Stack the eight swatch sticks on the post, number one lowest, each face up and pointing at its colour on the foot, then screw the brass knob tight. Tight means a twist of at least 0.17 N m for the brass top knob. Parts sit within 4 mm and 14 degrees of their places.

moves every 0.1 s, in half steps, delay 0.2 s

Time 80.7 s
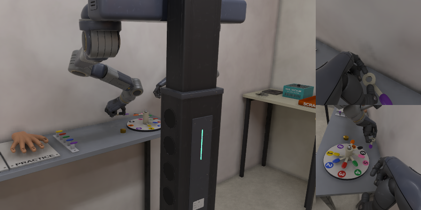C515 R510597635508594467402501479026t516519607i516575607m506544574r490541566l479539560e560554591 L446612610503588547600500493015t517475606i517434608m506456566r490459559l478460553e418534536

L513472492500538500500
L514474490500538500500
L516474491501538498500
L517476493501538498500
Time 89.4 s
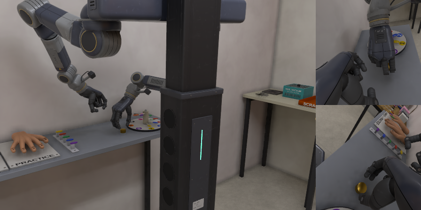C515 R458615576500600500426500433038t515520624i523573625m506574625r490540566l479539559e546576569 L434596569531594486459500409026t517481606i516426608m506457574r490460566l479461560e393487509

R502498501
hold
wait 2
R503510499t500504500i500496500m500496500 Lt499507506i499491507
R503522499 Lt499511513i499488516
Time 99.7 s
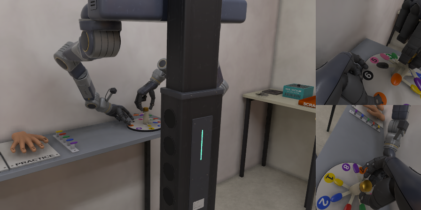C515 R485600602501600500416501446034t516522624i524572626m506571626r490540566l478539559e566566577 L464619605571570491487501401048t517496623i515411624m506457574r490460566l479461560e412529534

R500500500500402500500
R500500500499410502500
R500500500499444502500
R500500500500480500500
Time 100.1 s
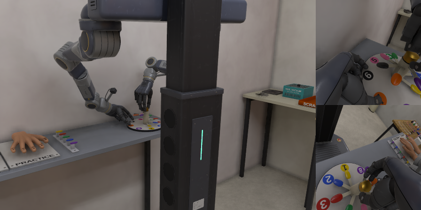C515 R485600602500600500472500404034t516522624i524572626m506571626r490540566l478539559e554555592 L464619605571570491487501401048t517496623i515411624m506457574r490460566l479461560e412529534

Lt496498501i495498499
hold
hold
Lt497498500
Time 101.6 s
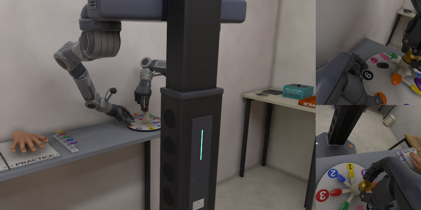C515 R485600602500600500480500402025t515526625i524565626m506566626r490540566l478539559e552554593 L464619605571570491486501401048t517496624i515411624m506457574r490460566l479461560e412529534

R500502500500546500500t501508498i499496499m500497498e534516482
R502502501500586500500t502516496i498495498m500495497r500500497l501501498 Lt497497500
R502502501500606500500t502521494i498493497m500492497 Li495497500
R500502500500610500500t502514497i499494498m500494498r500500497l501501497
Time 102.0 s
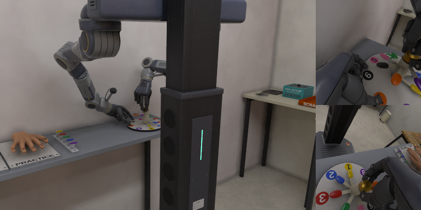C515 R485601602500600500449500414021t514527625i524563626m506564625r490540565l479539559e559558588 L464619605571570491486501401048t517496624i515411624m506457574r490460566l479461560e412529534

R500500500500610500500t502514496i499493497m499493497r500500497e548560409 Lt497496500
R500502500500610500500t502516495i498492497m499492497r500500497l500500498
R500502500500610500500t502517495m499491497r500500497l500500498 Li495497499
R500502500500610500500i498491498r500500497l500500498 Lt497496500
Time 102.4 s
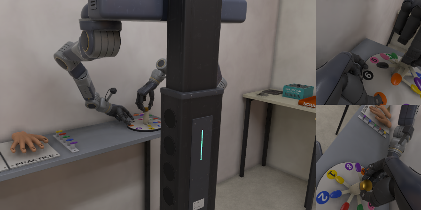C515 R485601602500600500405501469020t515529624i524563625m506564625r490540562l479540556e569571568 L464619605571570491487501401047t517496624i515411624m506457574r490460566l479461560e412529534

R500500500500610500500l500501498
R500500500498610499500r500501497l500501498 Lt497495500
R499500502498608499500e437530425
R500502500499606497500l500501498
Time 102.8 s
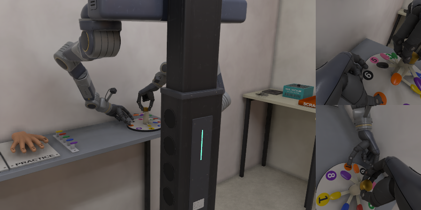C515 R485601602500600500413500550020t515529624i523563626m506564625r490540559l479540554e561583544 L464619605571570491487501401047t517496623i515411624m506457574r490460566l479461560e412529534

R503502499499602497500 Lt497494500
R503502499499600497500r499501499 Li495498499
R503504499499602497500e471482602
R502502501499604497500
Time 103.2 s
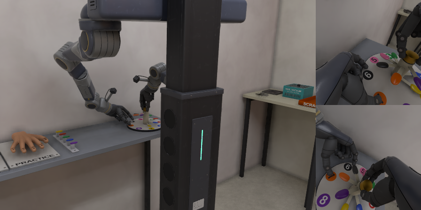C515 R485601602499600499474501597020t515529624i524563626m506564625r490541557l478542551e553584545 L464619605571570491486501401047t517496623i515410624m506457574r490460566l479461560e412529534

R500500500501578498500t501517495i499491497r500502499 Lt498493500
R500500500501536498500
Rt500514496i499492497m500493497
Rt501512497i499494498m500494498 Lt498492500i495499499
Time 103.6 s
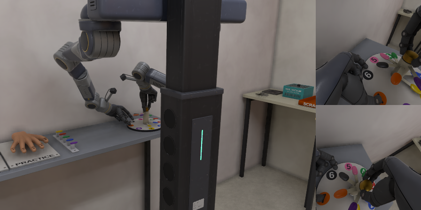C515 R485601602500600501537500593020t515529624i524562626m506564625r490543556l478542551e545581559 L464619605571570491486501401047t517495623i515410624m506457574r490460566l479461560e412529534

Rt500511497 L502518497498498503500
R501498498t500505499i499497499m500497499
Rt500500499i500500501m500499500
R502498501t500498500i500501500m500501500 Lt498492501i495500500
Rt500497500i500502500m500502500
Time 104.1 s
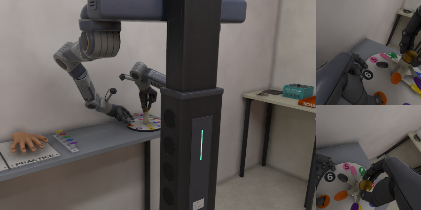C515 R485601602500600500537500593023t515527624i524564626m506565626r490543556l478542551e545581559 L464619605571570491486501401046t518494623i515410623m506457574r490460566l479461560e412529534

R502500501500474500500t500497500i500503499m500504499
R503500499498430499500t500494500i500508499m500507499r500498502l500499502e548514451
R501500498497404501500t500496500m500505500r500499504l501498503 Lt497493500
R500500500499398502500t500498500i499504500r500498507l501497504 Li495501500
R500498500502398501500l501499505e523512424
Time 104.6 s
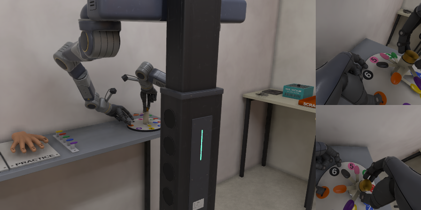C515 R485601602501600498485502599035t515522624i524572625m506572625r490542559l478540553e552583550 L464619605571570491486501401046t518494624i515410624m506457574r490460566l479461560e412529534

R499498502503398502500r500500504
R499500502502396501500r500500502l500500503e548486526
R501502503500392500500r500500502 Lt497494499
R503502502498390499500l500500502
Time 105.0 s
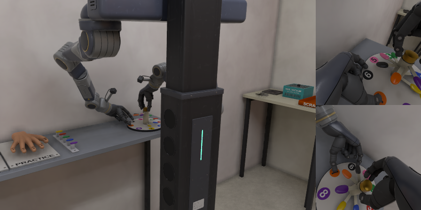C515 R485600602501600500426500568035t515522624i523572625m506572626r490541563l479539558e559584543 L464619605571570491486501401046t518494624i515410624m506457574r490460566l479461560e412530534

R504500501497388501500r500500502 Lt497495499
R502500501499388502500r500499501
R501498503499390502500r500499501
R501498503499390502500
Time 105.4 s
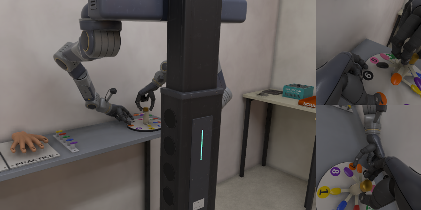C515 R485601602501600500400501491035t515522624i523572625m506572626r490541566l478539560e570572566 L464619605571570492487502401043t518492623i515411624m506457574r490460566l479461560e411530533

R500498500499390502500
R498498499500390500500 Lt495496500
R497498501500390500500
R499498502500404500500e430444559
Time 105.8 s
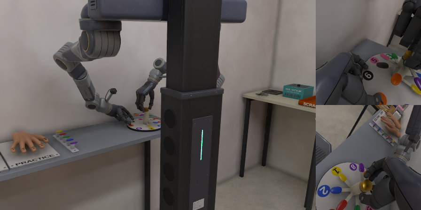C515 R485600602500600501448501415035t515522624i523572625m506572626r490540566l478539560e562559586 L464619605571570492487502401043t518492623i515411624m506457574r490460566l479461560e411530533

R500498500499444502500 Li496499499
hold
hold
hold
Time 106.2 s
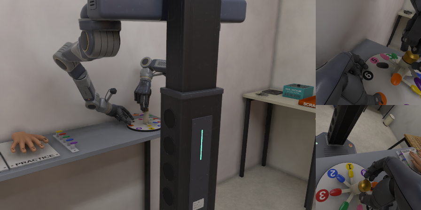C515 R485600602500600500481500402035t515522624i523572625m506572626r490540566l478539560e553552594 L464619605571570492487502401043t518492623i515411624m506457574r490460566l479461560e411530533

R500502500t500505500i500495500m500494500 L501518496
R500504500
Rt500505500i500495500m500494500
Rt500504500i500495500m500494500 Li496499500
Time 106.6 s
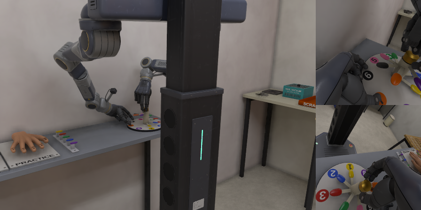C515 R485600602500600500480500402027t515526624i523567625m506567626r490540566l478539560e553552593 L465619605571570492487501401043t518492623i515411624m506457574r490460566l479461560e412530533

Rt500499500i500495500m500494500
R500500500500508500500i500495500m500499499 Lt496496501
R500502500501546498500t501505499i500499499m500497498
R502502501501586498500t501513497i500497498m500495497r500500498l501500498
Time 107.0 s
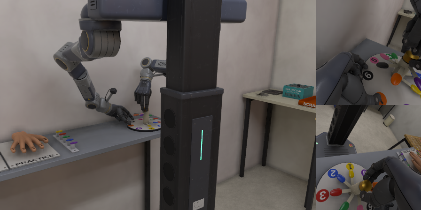C515 R485600602500600500478500402024t515525625i524564626m506564626r490540566l478539560e553553593 L464619605571570492487502401043t518492623i515411624m506457574r490460566l479461560e411530533

R502502501500606500500t501514497i499495498m500493498r500500497e573554433 Lt496497500
R503502499499610502500i499494499m500493498l501500497 Lt496498500
R501500498500610500500t502513497i499493498m500492497r500500497 Lt495498500
R501502498500610500500t502515496i499492498m500491496r500500497l501500498e533560403 Lt495499500
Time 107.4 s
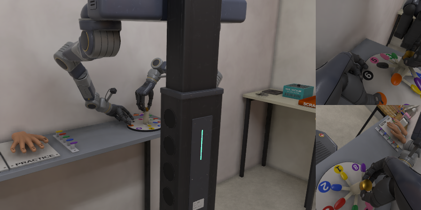C515 R485601602500600500419500442021t514528624i524564625m506564625r490540564l479539558e567564579 L464619605571570491487501401043t518491624i515411624m506457574r490460566l479461560e412529534

R501504498500610500500i499491497m500490496l500500498
R501502498500610500500t503516496r500500497l500500498
R498502499500610500500l500500498 Lt494500500
R498500499501610498500 Lt494500499i496498500
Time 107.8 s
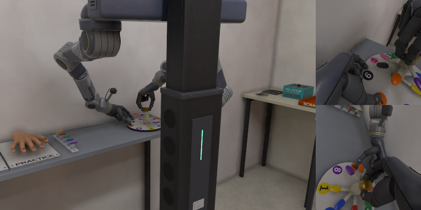C515 R485601602500600500405500531020t514528624i524563625m507563625r490540560l479539555e569577557 L464619605571570491487501401043t518492624i515411624m506457574r490460566l479461560e412529534

R499500497499608497500i498492498r500501497l500501498 Lt494501499
R499500497498606499500
R501502498499602497500
R501502498499600497500t502516495r499501499l500501499e480492564
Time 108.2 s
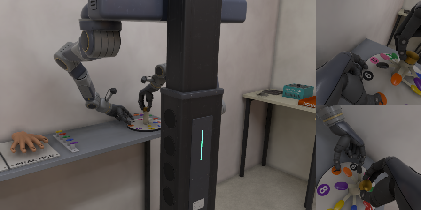C515 R485601602499600499457501590020t515528624i524563625m507563625r490541557l479540552e556585540 L464619605571570492487502401043t518492623i515412624m506457574r490460566l479461560e411530533

R501502498501602498500 Lt494501500i496497499
R500502500501604498500
R498500499501578498500m499492497r500502499l500501499 Li496496499
R498498499501536498500
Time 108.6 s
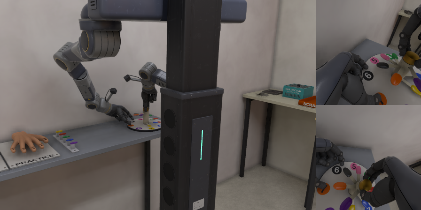C515 R485601602500600499522501598020t516528624i524563625m507562625r490541557l478541552e548582556 L464619605571570492487502401043t518492623i515412624m506457574r490460566l479461560e411530533

hold
R500500500
Rt501515496
Rt500507499i500496499m500496499 Li495496500
R500498500t500499500i500501500m500501500
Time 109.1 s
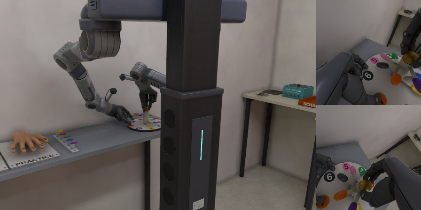C515 R485601602500600500537500593020t515528624i524563625m506563625r490543556l478542551e545581559 L464619605571570492487501401043t518492623i515411624m506457574r490460566l479461560e412530534

Rt500499500i500502500m500502500
R500498500t500498500i500503500m500503500 Lt494502500
R500498500500472500500t500497500i500503500m500503500e522504489 Li496495499
R500500500498430499500t500494500i500506500m500507500r500498502l500499502
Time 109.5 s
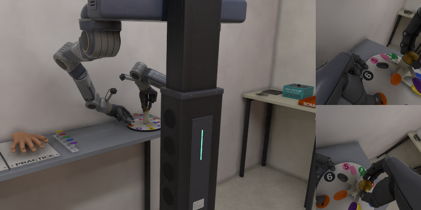C515 R485601602500600500537500593025t515526624i524566626m506565626r490543556l478542551e544581559 L464619605571570492487502401043t518492624i515412625m506457574r490460566l479461560e411530533

R503502499497404501500t500496500m500507499r500499504l500499503
R501500498499398502500t500498500m500504500r500497504l501498506e541518409 Li496494499
R500498500502400501500i500501500r500499506l501499503
R499498502502398501500r500499503l501498504e531500473 Lt494503499
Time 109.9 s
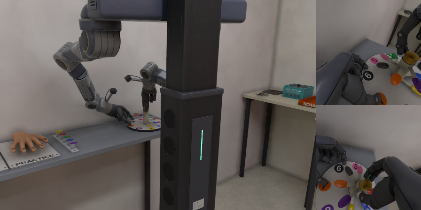C515 R485601602501600499466502594035t515522624i524572626m506572625r490541560l478540555e554584545 L464619605571570492487501401043t518492624i515411624m506457574r490460566l479461560e411530533

R499500502502394501500r500500502l501499503 Lt495503499
R502502501502392501500r500500502 Lt494504499i496494498
R503502502499390502500l500500502
R503500502497390501500m501500500r500500502 Lt495504500
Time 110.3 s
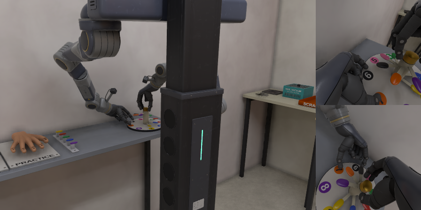C515 R485601602501600501414500551035t515522624i524572626m506572626r490540563l479539558e564582548 L464619605571570492487502401044t518492623i515411624m506457574r490460566l479461560e411530533

R502500501498390499500r500500502 Lt495505500
R502498501500390500500
R500498500499388502500 Lt495505500i495494500
R498498499499388502500 Lt495506500
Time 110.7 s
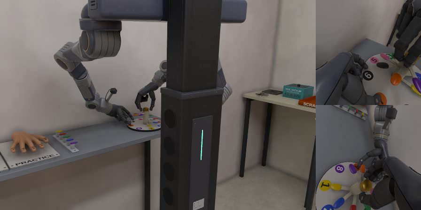C515 R485601602501600501404501471035t515522624i524572626m507572626r490540566l478539559e570569572 L465619605571570491487501401044t518493623i515411623m506457574r490460566l479461560e412530534

R497498501499390502500e440434587
R499498502500390500500 Lt495507500
R500498500500404500500 Li495492499
R498498499500446500500 Lt494508500
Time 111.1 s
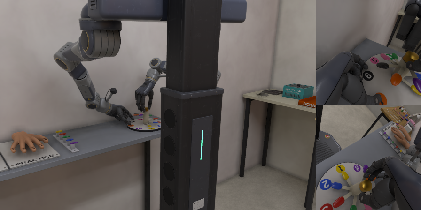C515 R485601603500600500457500410035t515522624i524572626m507572626r490540566l478539559e558555590 L464619606571570492487502401044t518493623i515412624m506457574r490460566l479461560e412530533

R500500500500482500500
Lt494509499
Li495491499
Rt500505500i500494500m500494500 Lt493510499
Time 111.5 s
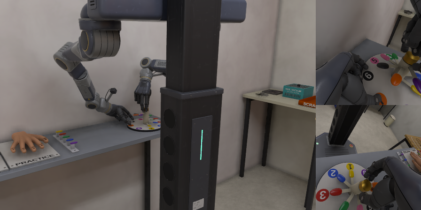C515 R485600602500600500481500402035t515522624i524572626m507572626r490540566l478539559e552552594 L464619606571570492487501401045t518494624i515412624m506457574r490460566l479461560e412529534

R500502500 Lt494509499
Rt500505500i500494500m500494500 Lt494508499i495491498
R500502500t500505500i500494500m500494500
Ri500494500m500494500 Lt494507499i495490498
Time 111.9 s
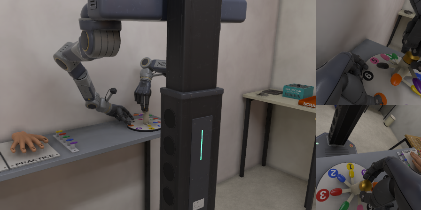C515 R485601602500600500481500402025t515526624i524566626m507566626r490540566l478539559e552552594 L464619606571570492487502401047t517496624i515412625m506457574r490460566l479461560e411530533

Rt500502499i500498499m500498499 Lt494506499
R500502500500514500500t501509497i499496498m499496497r500500499l500500499
R502502501500556500500t501516495i498494497m499493496r500500497l501500497e545524477
R502502501500594500500t502518495i498492498m499492497 Lt494505499i495490498
R501500498500608500500r500500497
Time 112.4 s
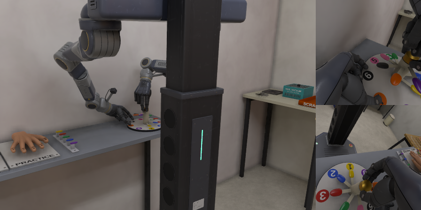C515 R485601602500600500463500407021t515528624i524564625m506564625r490540565l478539558e557554591 L464619605571570492487501401047t518496623i515411624m506457574r490460566l479461560e412530533

R500500500500610500500t502516496r500500497l501501497
R500502500500610500500m500492497e550556410 Lt494504499
R500502500501610498500t502515496i499491497r500500497 Li496490498
R500502500501610498500r500501497l500500498
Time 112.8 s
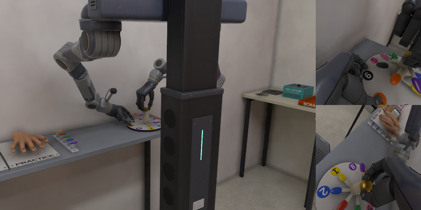C515 R485601602500600500407500464020t515529624i523564625m506564625r490540561l479540555e570567574 L465619605571570492487501401047t517495623i515411624m506457574r490460566l479461560e411530533

R500502500500610500500 Lt495503499
R500502500500610500500r500501498l500500498
R500502500500610500500 Lt494502500
R500502500499610497500r499501498l500501499
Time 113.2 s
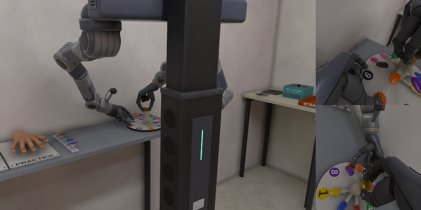C515 R485601602500600500410500544020t515529624i524564625m506564625r490541558l479540553e567580551 L465619605571570492487501401047t518495622i515410623m506457574r490460566l479461560e411530533

R500502500499608497500 Lt494501500i495491499
R501502498499602497500e467502526 Lt494501499
R503504499499598497500t502516495m500493497r500501499l500501499
R502504501499598497500
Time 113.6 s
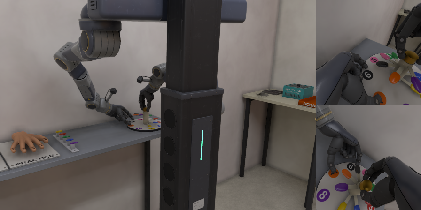C515 R485601602499600499461500592020t515529624i524564625m506564625r490542557l478541552e555585543 L465619605571570491487501401046t517494623i515410624m506457574r490460566l479461560e412530533

R500502500499598497500 Lt495500500i496492499
R500500500501570498500
R500500500500530500500 Lt495499500
Lt494498499i495492499
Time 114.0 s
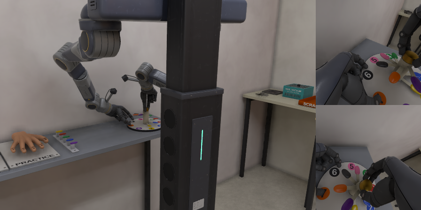C515 R485601602500600500531500595020t515529624i524564625m507564625r490542556l478542551e545581558 L464619605571570492487502401047t518495622i515410624m506457574r490460566l479461560e411530533

R500500500498500499500
R500500500 Lt495498500
Rt502514496i499493498m499493498r500501500 Lt495497500i495493499
Rt501506498i499497499m500497499
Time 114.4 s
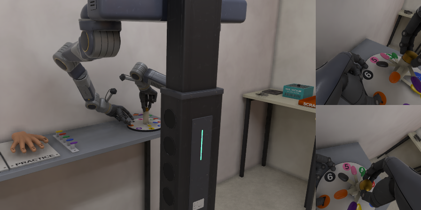C515 R485601602500600500537500593020t515529624i524564625m507564625r490542556l478542551e545581559 L464619605571570492487502401046t517494622i515410624m506457574r490460566l479461560e411530533

R503498499t500499500i500501500m500501500r500499500 Lt495497500
R502496501t500498500i500502500m500502500r500499500 Lt495497500i495494499
Rt500497500i500502500m500503500
R502500501500470500500t500496500i500503500m500503500e525504485 Lt495497500
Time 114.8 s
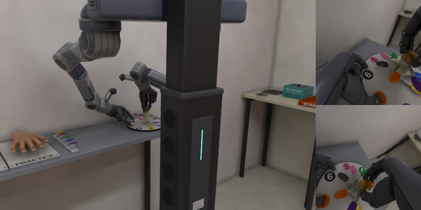C515 R485601602500600500537500593024t515527624i524566625m506566625r490542556l478542551e545581559 L464619605571570492487502401046t518493622i515409624m506457574r490460566l479461560e411530533

R502502501499426502500t500496500i500505500m500505500r500499502l500499501
R503502499497402501500r500499506l501498505e557522418 Li494495499
R501500498500398500500r500499505l500499504 Lt495498500
R499498502502398501500l500499503e527510433 Li495496499
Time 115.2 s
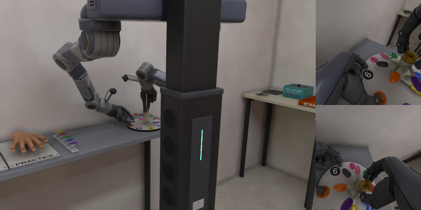C515 R485601602501600499483502599033t515523624i524571625m506571625r490541560l478540554e553583550 L464619605571570492487502401045t517493623i515409624m506457574r490460566l479461560e411530533

R498498503502398501500r500500502l500500502e537496482 Lt495499500
R502500504502396501500r500500502
R503502502500392500500 Lt494500500i495496499
R504502501497390501500r500500502l500500502
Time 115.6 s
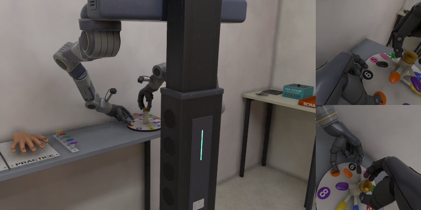C515 R485601602501600500419500558034t515522624i524571625m506572625r490541563l478540556e561583545 L464619605571570492487502401045t517494623i515410624m506457574r490460566l479461560e412530533

R504500501497388501500r500500502 Lt494500500i495496499
R503500502499388502500r500500502 Lt494500500
R501498503499390502500r500500502l501500501 Lt494501500
R499498502500390500500
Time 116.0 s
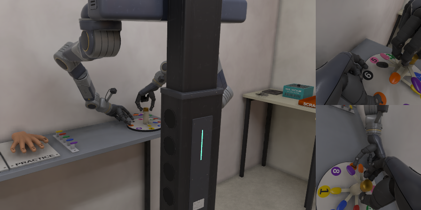C515 R485601602501600500401501489034t515522624i524571625m506572625r490541565l478540558e571571567 L464619605571570492487501401046t517494623i515411624m506457574r490460566l479461560e412530533

R499498502500390500500
R499498502499390502500l500499501 Lt494501500
R500498500499390502500e426438575
R498498499500406500500 Lt494502500i496495498
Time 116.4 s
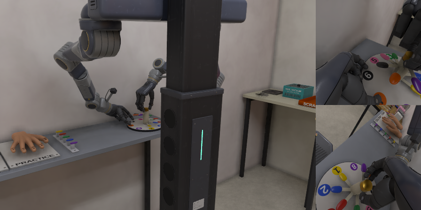C515 R485601602500600500441500419034t515522624i524571625m506572625r490541566l479540559e562558587 L464619605571570492487501401046t517495623i515411624m506457574r490460566l479461560e412529533

R499498502500450500500
R500500500500486500500
hold
Lt494503500
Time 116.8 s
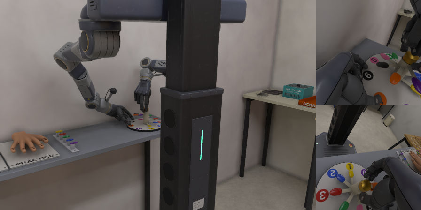C515 R485600603500600500480500402034t515522624i524571625m506572625r490541566l478539559e553551594 L465619605571570491487501401046t517495623i515411623m506457574r490460566l479461560e412529534

Rt500504500i500495500m500495500 Lt495503500
R500502500 Li495495500
Ri500495500m500495500 Lt495504500
R501502498t500503500i500495500m500495500
